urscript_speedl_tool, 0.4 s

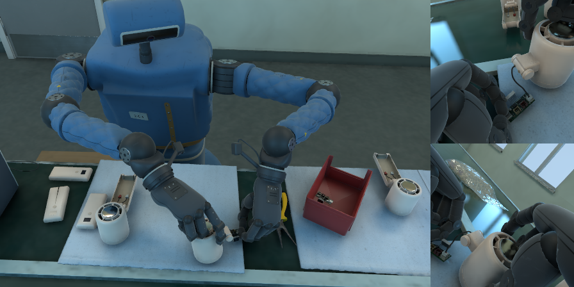R -11 598 407, 29 91 -29, 65 -41 -64, 38, tips 15 9 123, 27 83 122, 6 45 63, -13 42 56. L 74 657 460, -43 90 -5, -21 -4 98, 0, tips 17 -38 107, 24 -50 108, 6 -44 68, -13 -41 60. Camera 1418, 1 65 76, 100 -2 0

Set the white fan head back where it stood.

speedl(in_tool([-0.001, -0.001, 0.002, 0.00, 0.00, 0.00]), a=5) # right
rq_move(150) # right
set_thumb([-0.007, -0.043, 0.002]) # right
set_index([0.003, 0.038, 0.012]) # right
set_middle([0.000, 0.000, 0.000]) # right
set_ring([-0.001, -0.001, -0.002]) # right
speedl(in_tool([0.001, 0.003, -0.020, 0.00, 0.00, 0.00]), a=5) # left
rq_move(255) # left
set_thumb([0.000, 0.009, 0.003]) # left
set_index([0.003, -0.019, 0.003]) # left
set_middle([0.000, 0.002, 0.018]) # left
set_ring([0.000, 0.002, 0.015]) # left
